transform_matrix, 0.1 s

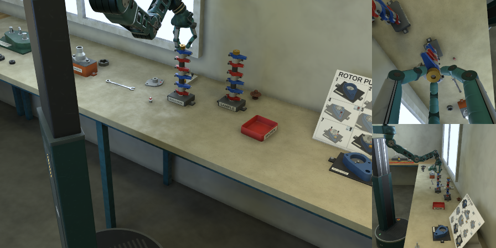R 503 376 281, -1 0 -100, -92 40 1, 34, tips 0 -26 152, 21 12 152, -22 13 152. Base. Camera -299 -1302 1037, 38 76 -53, 90 -43 2
matrix: -0.398 -0.917 -0.007 0.503 -0.917 0.398 0.002 0.376 0.001 0.007 -1.000 0.281; gripper: 0.034; thumb: 0.000 -0.026 0.152; index: 0.021 0.012 0.152; middle: -0.022 0.013 0.152
base: 0.000 0.000 0.000

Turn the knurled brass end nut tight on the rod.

matrix: 0.050 -0.999 0.001 0.504 -0.999 -0.050 -0.001 0.375 0.001 -0.001 -1.000 0.280; gripper: 0.033; thumb: 0.000 -0.025 0.152; middle: -0.021 0.012 0.152
